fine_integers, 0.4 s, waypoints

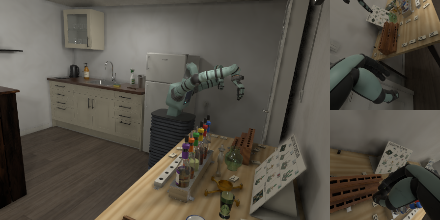R 641 -442 1189, 1 1 -100, 60 -80 0, 10, tips 13 27 104, 18 50 105, 3 49 106. L 407 62 1161, 0 0 -100, -62 78 0, 32, tips 13 -17 105, 18 -62 105, 3 -62 106. Base. Camera 791 -2018 1448, -40 88 -25, 90 43 6
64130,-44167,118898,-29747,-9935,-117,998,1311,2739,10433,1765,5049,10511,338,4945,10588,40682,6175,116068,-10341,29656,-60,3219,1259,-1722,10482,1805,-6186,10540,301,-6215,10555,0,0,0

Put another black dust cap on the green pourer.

64491,-43995,118698,-29745,-9923,-228,0,1252,3486,10233,1794,4709,10417,326,4454,10335,41044,6347,115868,-10391,29665,15,3162,1241,-1751,10480,1802,-6191,10537,304,-6221,10551,625,-3428,-211
